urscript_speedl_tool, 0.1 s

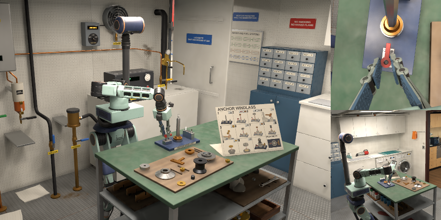R 21 687 1870, 17 94 29, 87 0 -49, 22. Base. Camera 1640, 1 28 96, 100 -3 0

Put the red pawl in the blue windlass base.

speedl(in_tool([-0.003, 0.000, 0.008, 0.00, 0.00, 0.00]), a=5)
rq_move(255)
set_base([0.000, 0.000, 0.00])
